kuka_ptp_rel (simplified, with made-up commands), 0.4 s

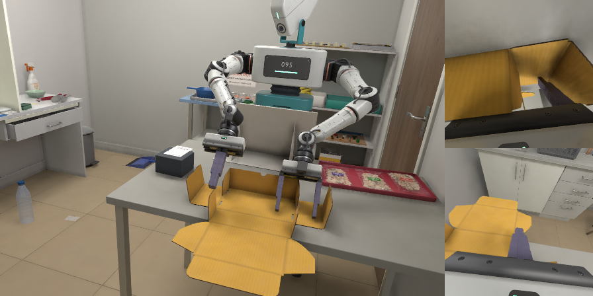R joints 86 7 -119 43 61 -33 -113, 796 -123 109, 76 1 -65, 1 -100 0, 0. L joints 76 20 -111 69 30 -45 -91, 700 129 20, 73 0 -68, -1 100 0, 105. Torso joints 388. Base. Camera 1628 119 531, -91 -24 -33, -28 96 6

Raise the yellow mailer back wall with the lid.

R: PTP_REL {A1 -2.44, A2 -2.34, A3 -0.35, A4 -5.75, A5 -3.49, A6 3.56, A7 1.99}
R: GRIP(0.3)
L: PTP_REL {A1 -0.01, A2 -0.03, A3 0.00, A4 -0.07, A5 0.04, A6 0.03, A7 -0.03}
